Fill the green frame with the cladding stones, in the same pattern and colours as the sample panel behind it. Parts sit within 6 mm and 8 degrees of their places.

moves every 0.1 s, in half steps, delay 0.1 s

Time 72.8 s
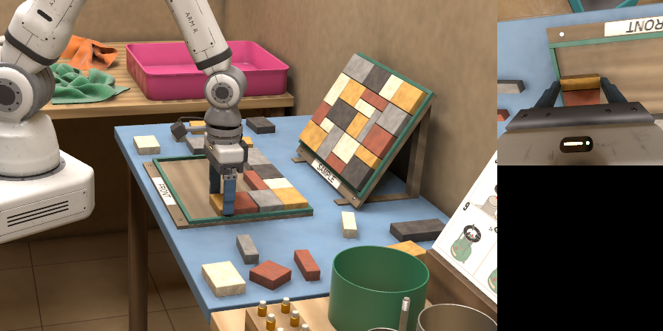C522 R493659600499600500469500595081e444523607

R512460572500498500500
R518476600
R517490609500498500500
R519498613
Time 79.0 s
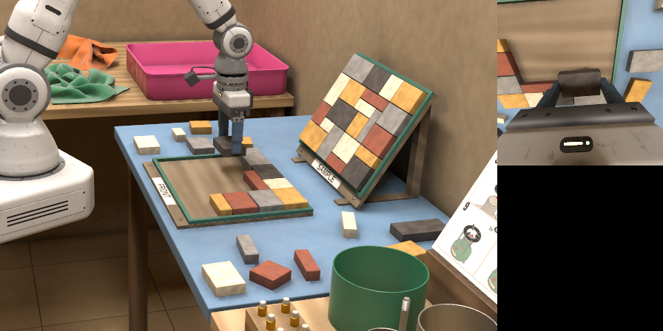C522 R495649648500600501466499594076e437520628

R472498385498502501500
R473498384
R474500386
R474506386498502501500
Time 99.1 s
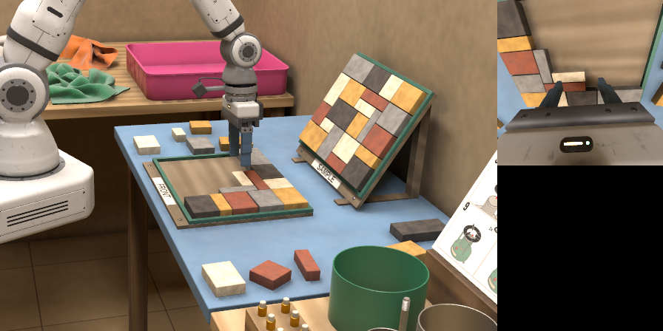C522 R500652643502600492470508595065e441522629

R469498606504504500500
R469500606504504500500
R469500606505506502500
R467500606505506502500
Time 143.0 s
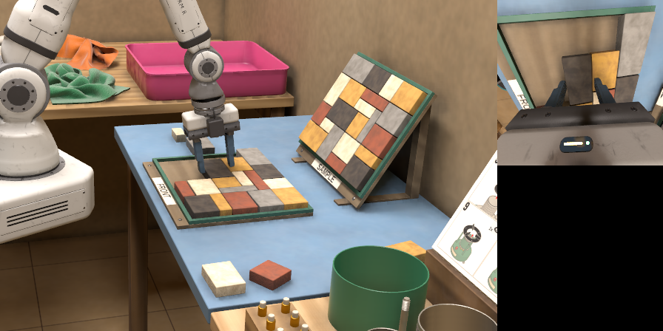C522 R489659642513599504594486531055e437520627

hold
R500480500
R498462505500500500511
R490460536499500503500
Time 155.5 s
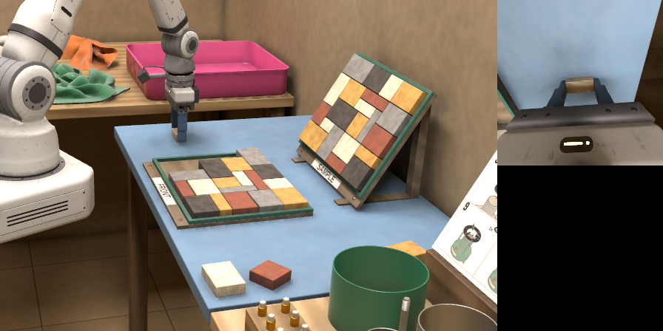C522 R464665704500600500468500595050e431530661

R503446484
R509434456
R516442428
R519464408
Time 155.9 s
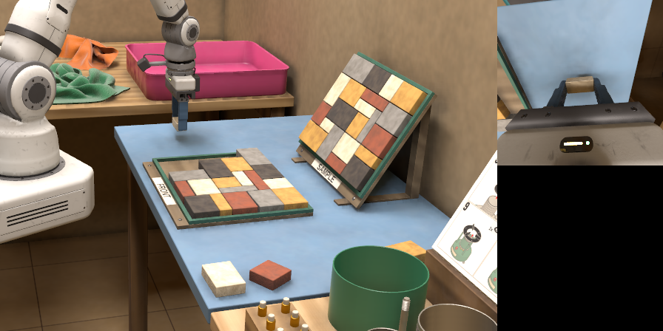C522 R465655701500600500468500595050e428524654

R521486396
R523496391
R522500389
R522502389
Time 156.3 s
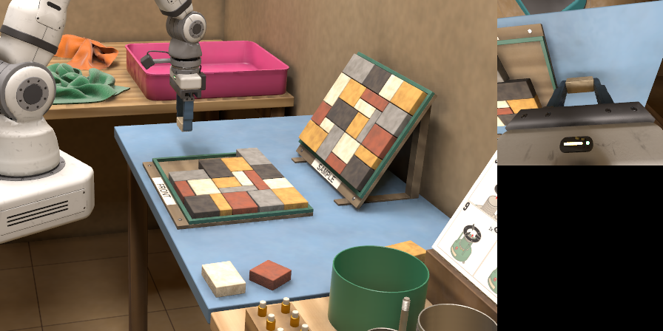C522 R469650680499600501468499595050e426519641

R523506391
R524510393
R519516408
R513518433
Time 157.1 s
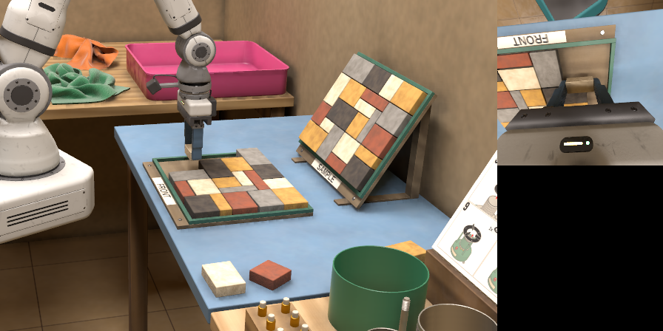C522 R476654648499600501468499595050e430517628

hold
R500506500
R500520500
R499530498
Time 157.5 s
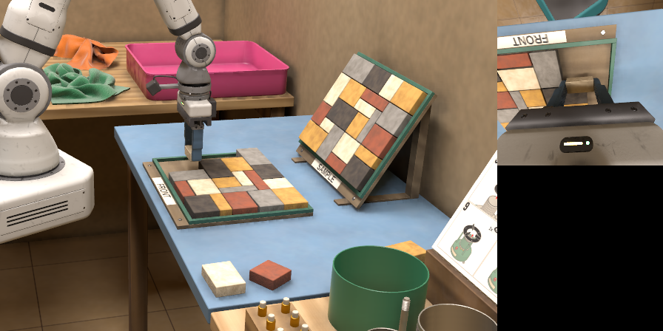C522 R476655648499600500468499595050e430517629

R500532500499500498500
R500526500
R501518502
R503512501
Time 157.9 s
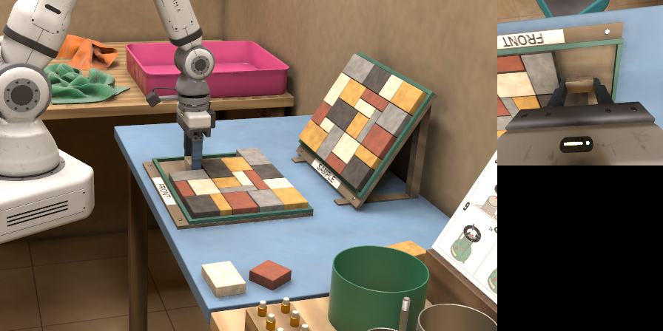C522 R476662648500600500468500595050e436520631

R503506501
R502502499500500500510
R500500500500500500505
R500500500
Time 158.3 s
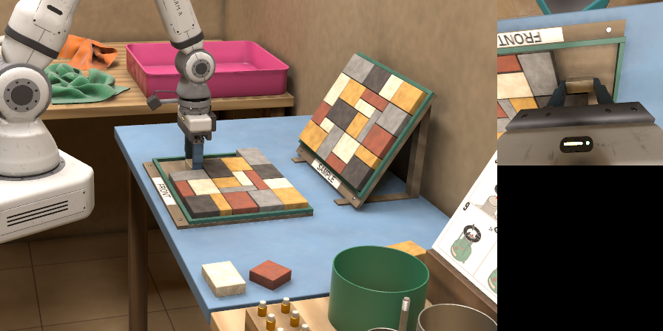C522 R476663648500600500468500595055e437521632

hold
hold
hold
R498492501493500498500
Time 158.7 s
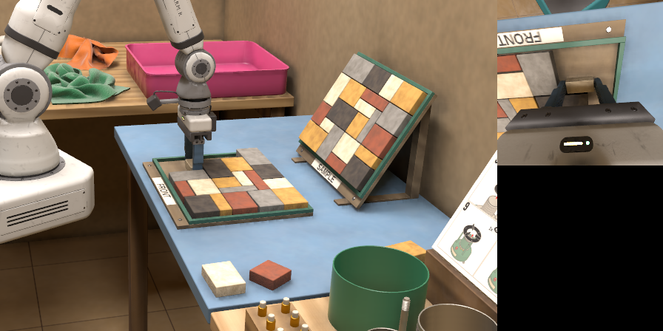C522 R476663648500600500468500595055e438521632

R498480501478500493500
R502476499473500491500
R505486496
R505496490
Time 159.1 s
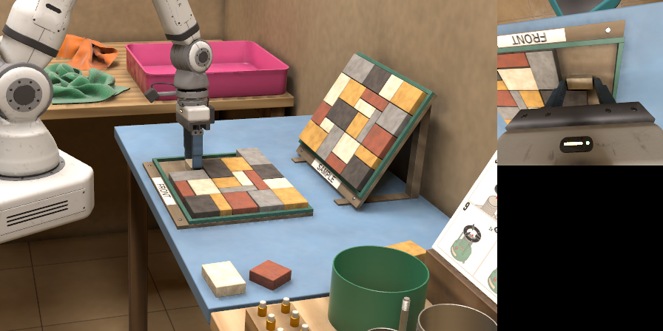C522 R477659648505599486469514594055e434520635

R504500483
R503500484
R504500488
hold
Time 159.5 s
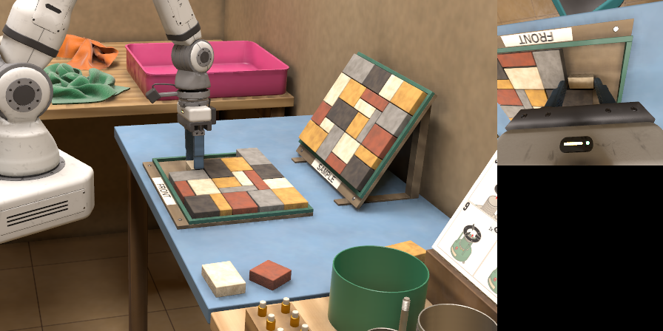C522 R477659645504599487469514594055e434520633

R501500497
hold
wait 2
R500480500
R500462494500500500536
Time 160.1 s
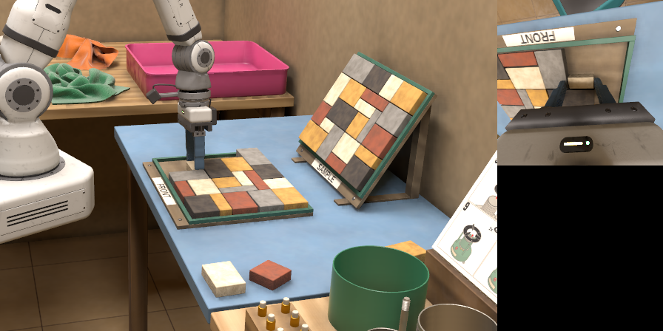C522 R478658645504599486469514594055e433519632

R505458457
R512470419503500501500
R517484393
R517494387503500501500
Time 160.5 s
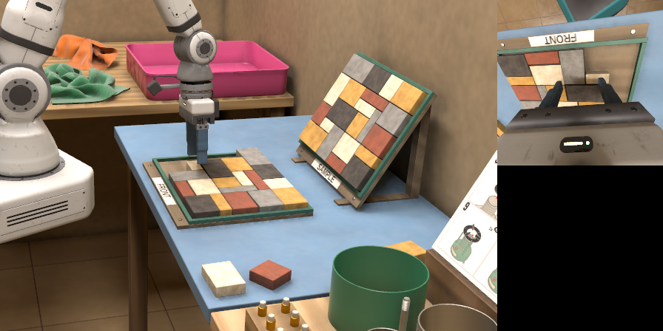C522 R480652631504599488469512594078e428516623

R518498384503498501500
R518500384503498501500
R518500384503500501500
R518500384503500501500
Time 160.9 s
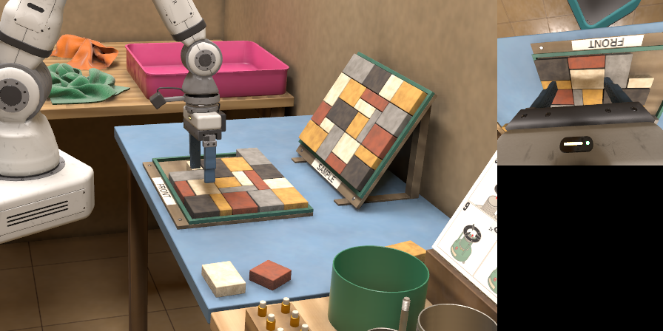C522 R483651610503600491468509594091e429516616

R518500384503498501500
R518500384503498501500
R518500384
R518500384503500501500
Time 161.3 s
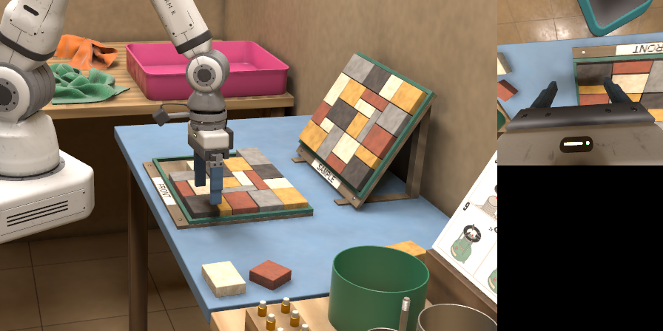C522 R487651587502600495467506594091e432517605

R518500384
R520500383503498501500
R518502384503498501500
R518502384503498501500
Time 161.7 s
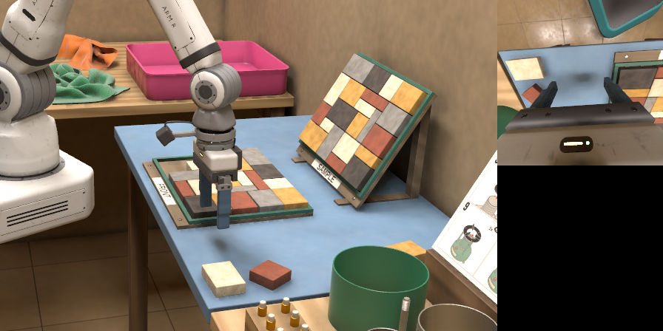C522 R491651563501600498466503594091e436521593

R517508387503500501500
R517514391503500501500
R515520409
R511522432501498502500
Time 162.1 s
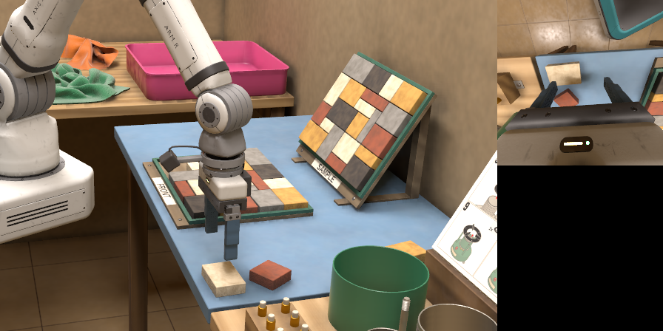C522 R495654538501600501466499594091e442529577

R506514464
hold
hold
R501500502
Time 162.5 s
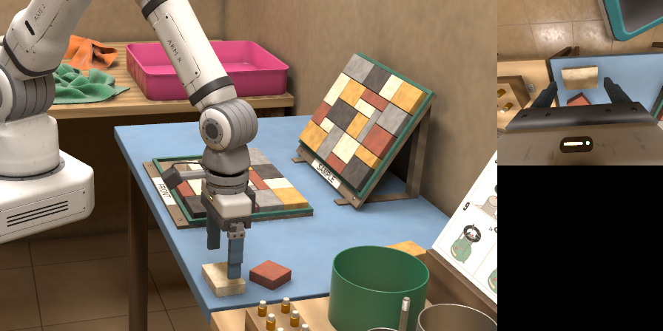C522 R496656533500600501465499594091e444532574

R503504501
R501516502
R501528502
R501536502
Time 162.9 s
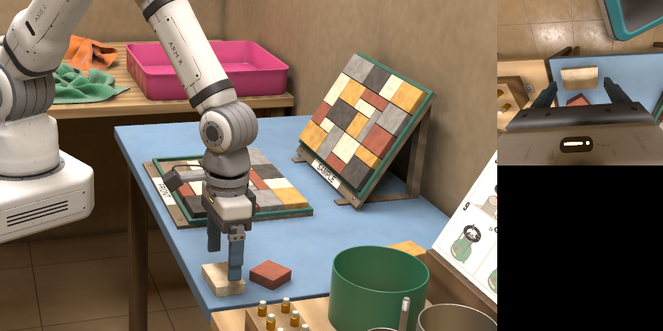C522 R496659534500600501465499594091e445533573

R501536502
R500526500
R500514500
hold
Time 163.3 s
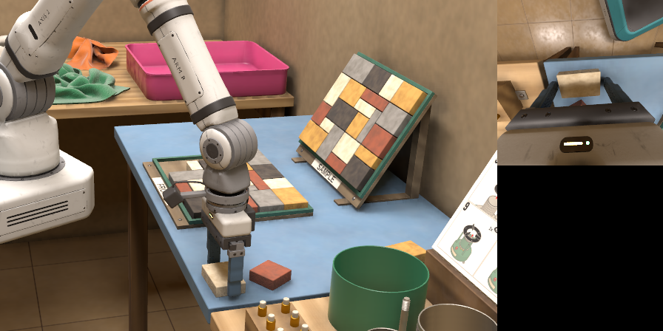C522 R496664534500600501465499594091e448536572

R500502500
R500500500500500500477
hold
hold
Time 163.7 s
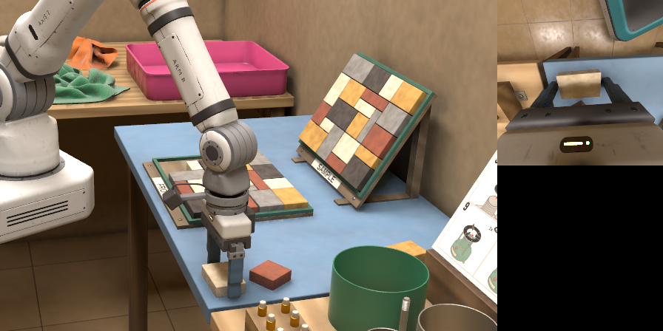C522 R496665534500600501465499594088e448536571

hold
hold
hold
R500496500
R500478500
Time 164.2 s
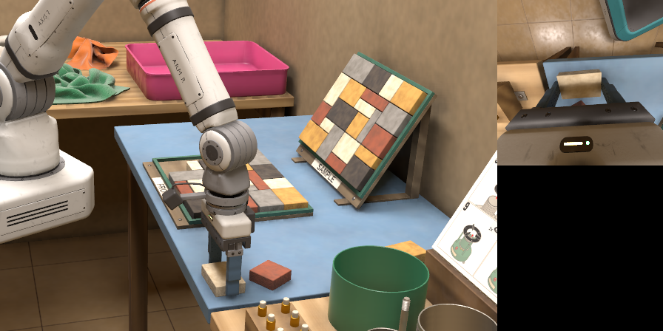C522 R496665534500600501465499594076e448536571

R500454504499498498500
R498436529499490498500
R497434559500480500500
R496452587501472502500
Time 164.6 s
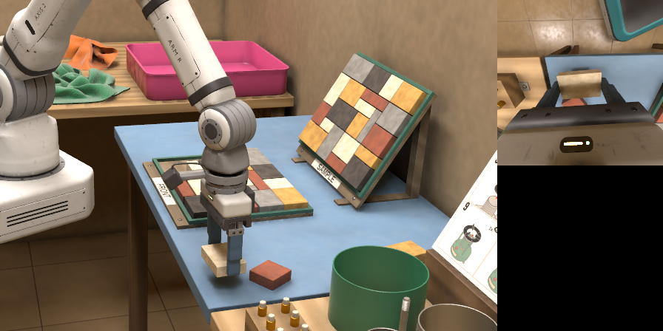C522 R496654540501600500458500591076e442529578

R496476604500466500500
R495492613500462500500
R496496615500462500500
R495498613501462502500
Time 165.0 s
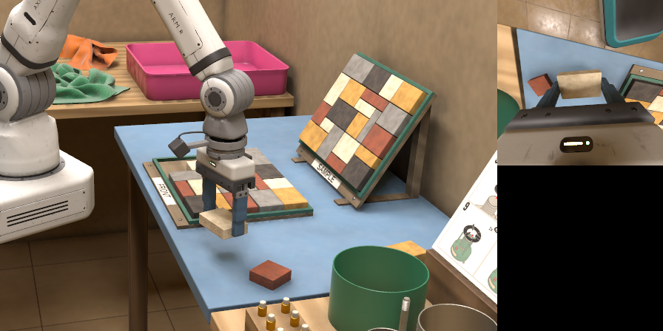C522 R495651559500600500439500579076e439524588

R495500613500462500500
R494500614502462499500
R494498615502460499500
R496498615503460501500
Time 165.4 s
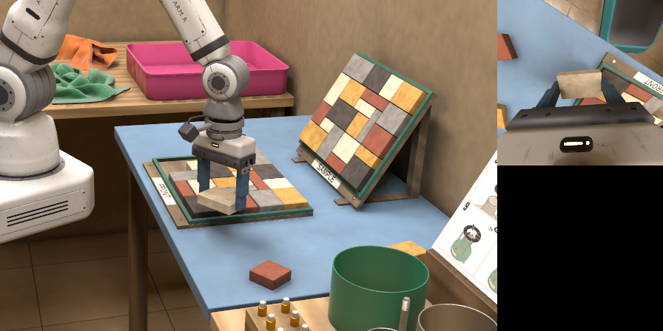C522 R493651583500600500420500559076e437520599

R496500615500462500500
R495500613500462500500
R494498614502462499500
R496498615503462501500
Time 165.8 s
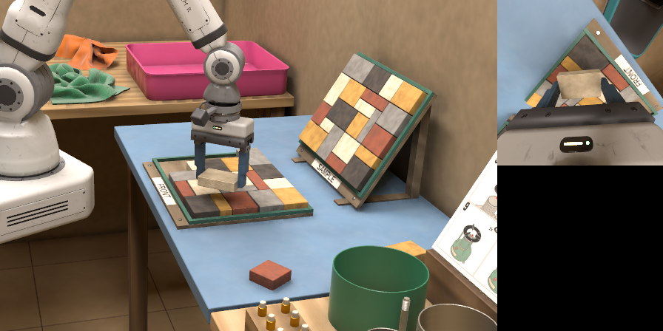C522 R492651606500600499406500535076e435518610

R496498615503462501500
R496500615502462499500
R494500615502462499500
R494500615500462500500
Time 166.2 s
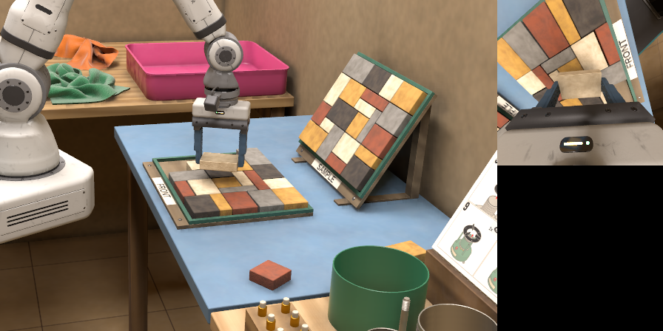C522 R491651633500600500400500504076e435518622

R496502615501462502500
R495508613503462501500
R495512607503464501500
R498516584502472499500
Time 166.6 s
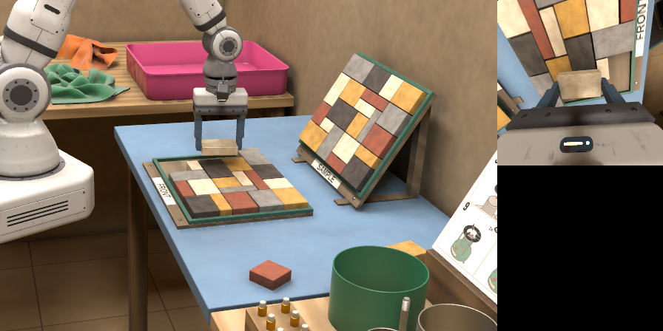C522 R489652653499600500402499480076e436520630

R500516558502482499500
R501512530500490500500
R502502510500496500500
hold
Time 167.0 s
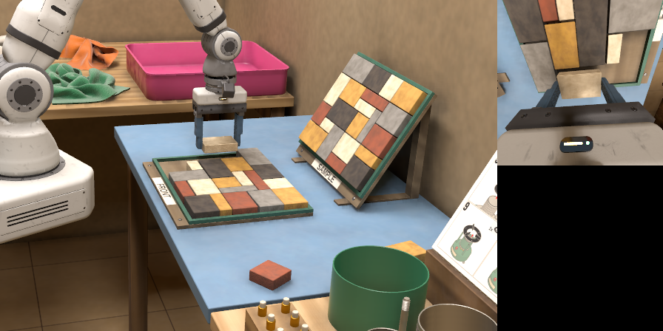C522 R489655664499600500405499468076e438523637

R499498498
R500502500
R498516501
R497530499
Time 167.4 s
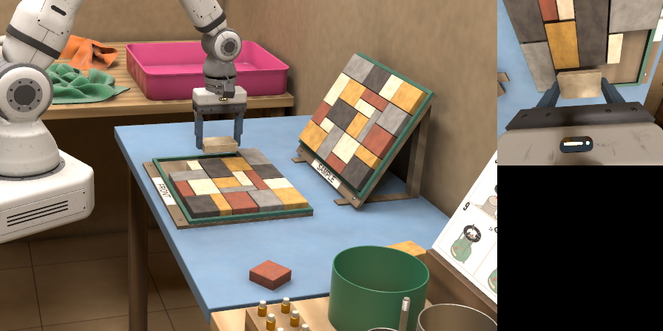C522 R489655664500600500405500468076e438523637

R497528499
R501516497
R501512497
R500514500
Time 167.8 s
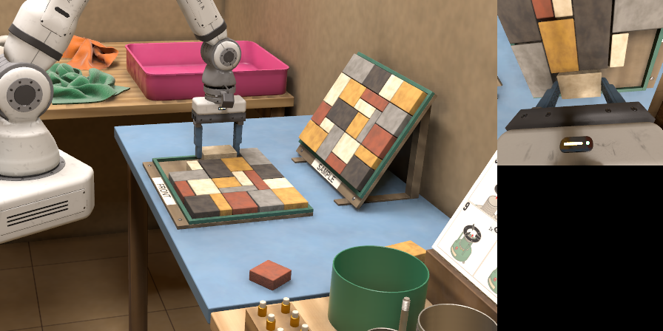C522 R489661663499600500405499468076e442525639

R500512500
R499506498
R499502498
R500502500500500500510
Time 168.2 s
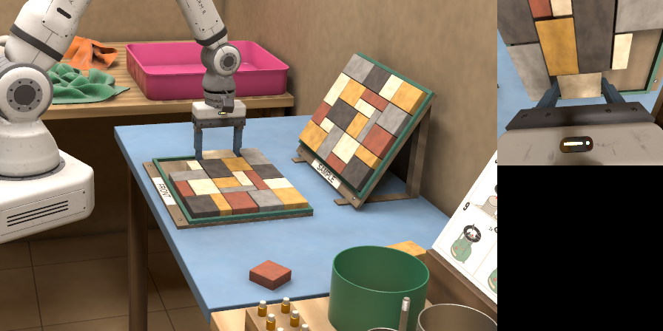C522 R489663663499600500405499468076e443526639

R500502500500500500504
hold
hold
R500498500501502497500
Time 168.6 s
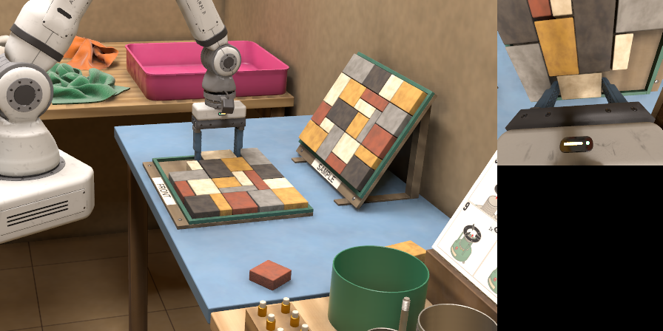C522 R489663663499600500405499468080e444526639

R500486500505500490500
R500474500506500483500
R500478500505500485500
R505492502
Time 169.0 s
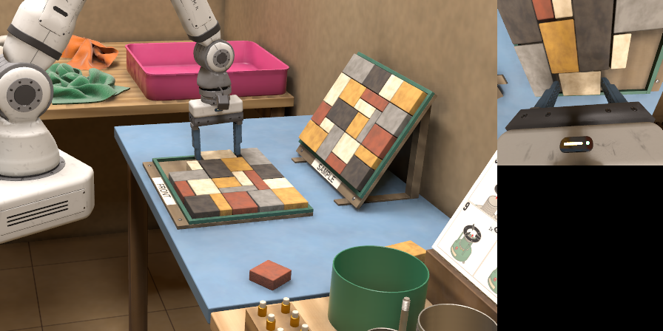C522 R489660663508600503405508469080e440524638

R515500505
R517500504
R514500503
R510500503
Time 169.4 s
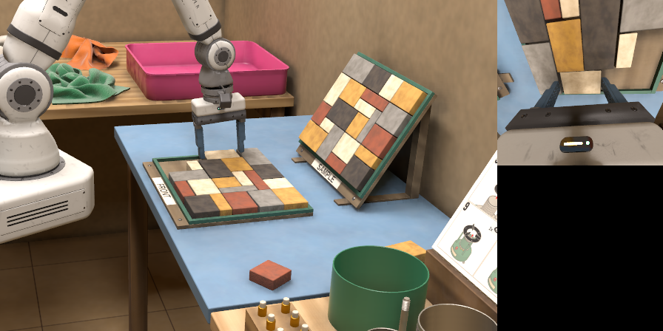C522 R491659664509600503405509469081e440524637

hold
hold
hold
R500480500
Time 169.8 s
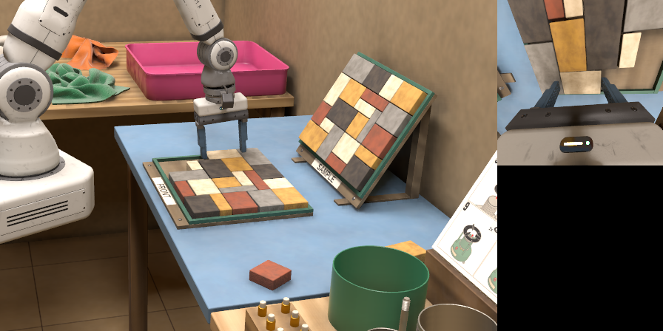C522 R492659664509600503405509469081e441524638

R502462493500502500485
R507458457500510500500
R513470416499518503500
R519484392499524503500
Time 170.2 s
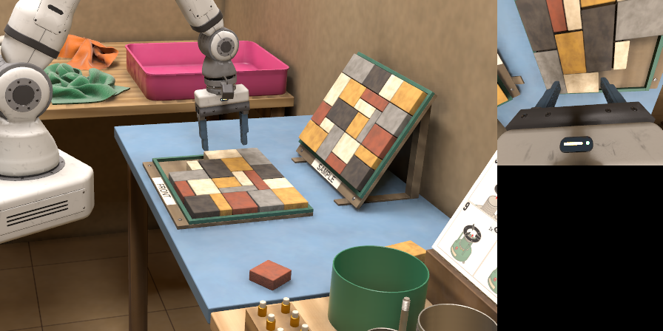C522 R494652656508600503403509475069e436520631

R521494385499526503500
R519498382499528503500
R521500381499528503500
R519500382499526503500
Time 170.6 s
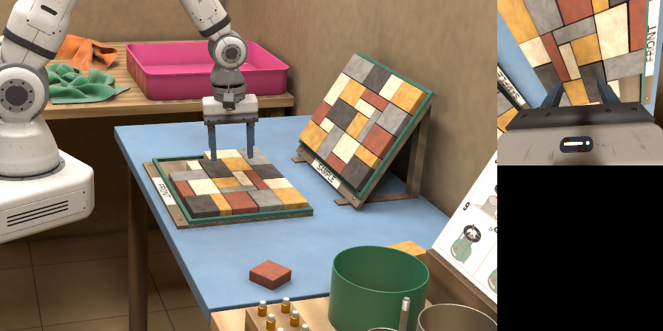C522 R498651635507600502401507492066e437519624

R520502383499526503500
R519502382499528503500
R521502381499528503500
R521500381499526503500
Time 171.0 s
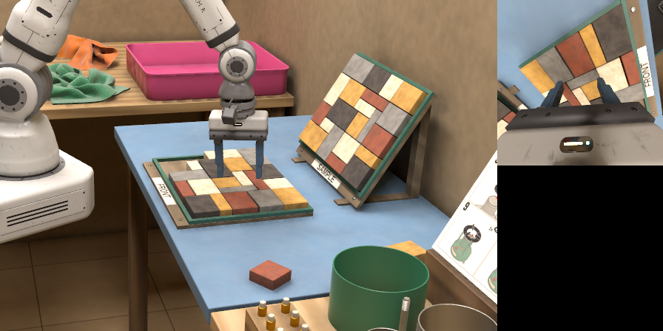C522 R503651608505600501401505514066e441521611

R520500383499526503500
R520500383499526503500
R522500383499526503500
R521502381499528503500
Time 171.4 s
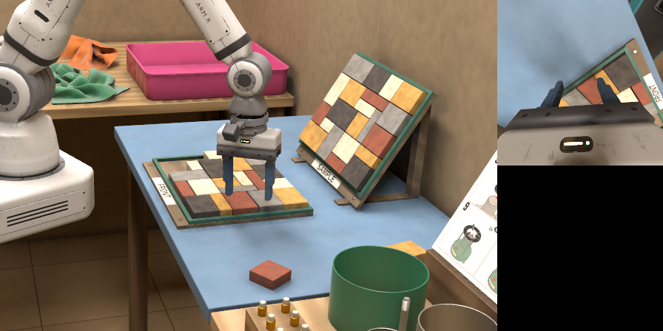C522 R507651584503600500405503532066e445524600

R522502383499528503500
R520502383499526503500
R520502383499526503500
R518506384501526502500
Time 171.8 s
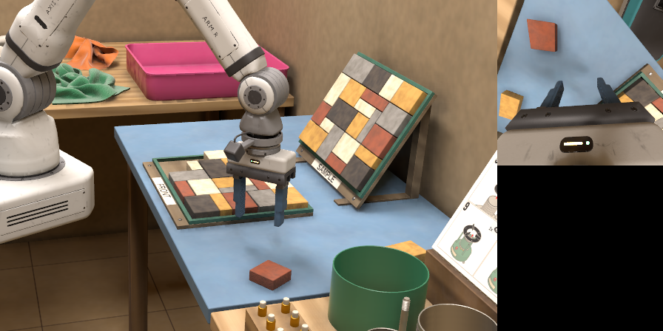C522 R511652562501600500412501548066e448528591

R519512390501526502500
R517520408501522502500
R513524431501516502500
R507516463
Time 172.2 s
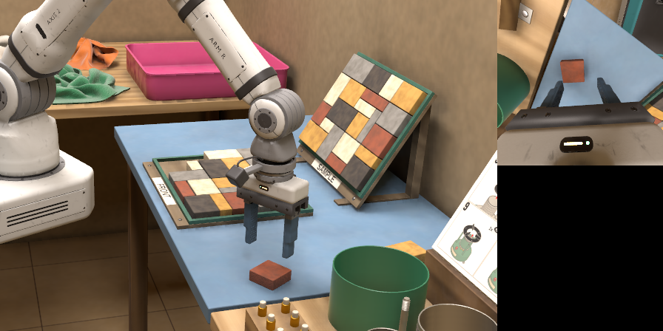C522 R515655540499600502422499563066e454538577

hold
R500498500497500499500
hold
hold
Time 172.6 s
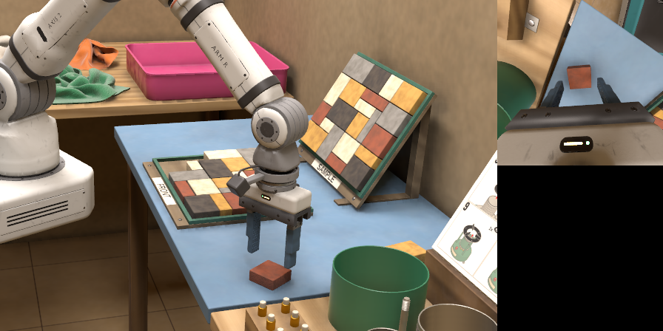C522 R516656538500600501423499564066e454539576

R500514500
R500530500
R500540500
R500536500
